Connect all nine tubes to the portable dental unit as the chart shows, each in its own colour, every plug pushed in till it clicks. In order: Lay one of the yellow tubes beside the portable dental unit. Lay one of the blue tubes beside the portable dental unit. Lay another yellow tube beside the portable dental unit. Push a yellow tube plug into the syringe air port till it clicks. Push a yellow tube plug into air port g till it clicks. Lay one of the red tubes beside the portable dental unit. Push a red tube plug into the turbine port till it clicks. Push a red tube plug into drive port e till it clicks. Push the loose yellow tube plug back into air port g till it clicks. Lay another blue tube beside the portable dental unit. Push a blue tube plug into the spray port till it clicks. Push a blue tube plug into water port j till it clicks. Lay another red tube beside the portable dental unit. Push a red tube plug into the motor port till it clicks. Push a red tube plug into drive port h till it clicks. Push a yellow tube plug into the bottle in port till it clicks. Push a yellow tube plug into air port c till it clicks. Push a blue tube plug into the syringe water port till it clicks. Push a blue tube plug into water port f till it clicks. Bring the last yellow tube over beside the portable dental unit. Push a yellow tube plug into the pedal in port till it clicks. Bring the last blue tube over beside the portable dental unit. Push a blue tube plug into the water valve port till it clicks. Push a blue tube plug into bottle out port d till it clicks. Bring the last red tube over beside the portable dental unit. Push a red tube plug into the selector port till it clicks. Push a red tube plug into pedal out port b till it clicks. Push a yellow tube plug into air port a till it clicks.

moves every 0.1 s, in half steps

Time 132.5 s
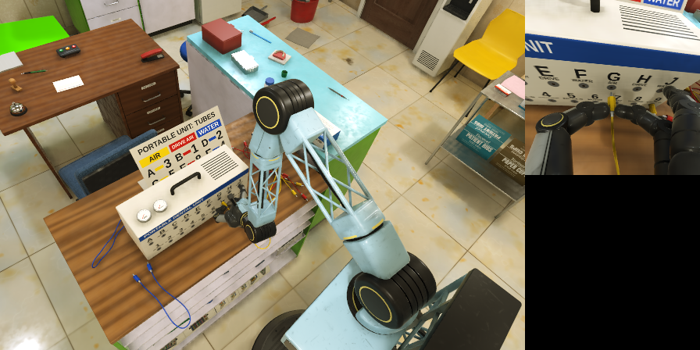C553 R490795428455560566578490562006t500484659i530593677m500513661r470594677e525641407

hold
hold
R497498503500502500500
R496496504
R496496504500502500500
R497498503
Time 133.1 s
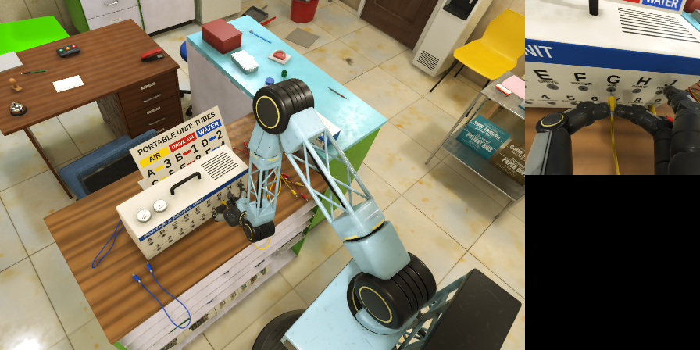C553 R490794429456560567579490561006t500484659i530593676m500513661r470594677e525641406

R499500501500502500500
hold
hold
R497500503
R493502507
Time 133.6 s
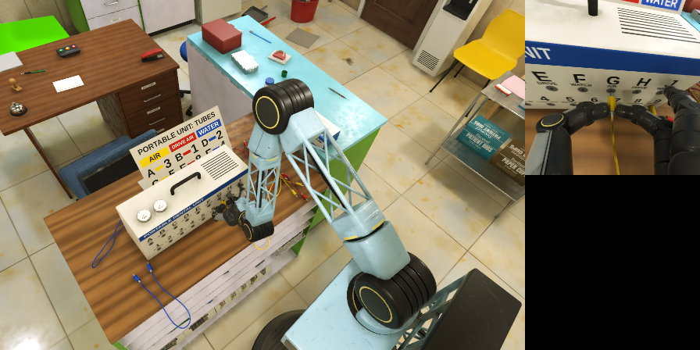C553 R489794429457560567579490560006t500484659i530593676m500513661r470594677e525641406

R493502507500502500500
R494500506
R494498506
R495498509t500510494i500501500m500485491r500501499
R493500510t500512493m500483490
